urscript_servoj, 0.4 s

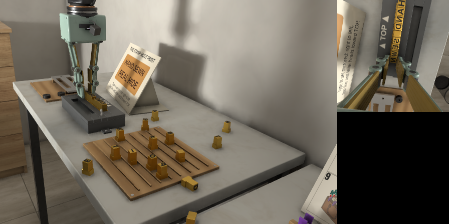R joints -29 52 90 0 39 120, 788 424 58, 0 0 -100, -100 0 0, 20. Torso joints 148. Camera 450 -512 369, 55 75 -36, 82 -57 6
servoj([-0.5116, 0.9036, 1.5623, -0.0072, 0.6735, 2.0861])
rq_move(226)
set_torso([0.148])

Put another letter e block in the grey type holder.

servoj([-0.5029, 0.8534, 1.5862, -0.0074, 0.6955, 2.1036])
